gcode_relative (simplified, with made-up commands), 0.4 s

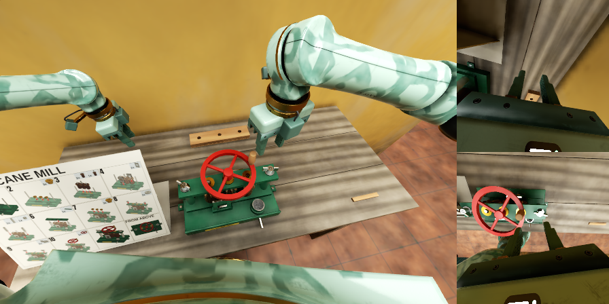R 379 -78 289, 2 1 -100, 50 -86 0, 43. L 481 358 152, 5 -13 -99, 93 36 0, 32. Base. Camera 125 4 622, 57 4 -82, 6 -100 0

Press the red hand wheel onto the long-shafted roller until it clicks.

T1 G91 G1 X6.5 Y-25.4 Z13.3
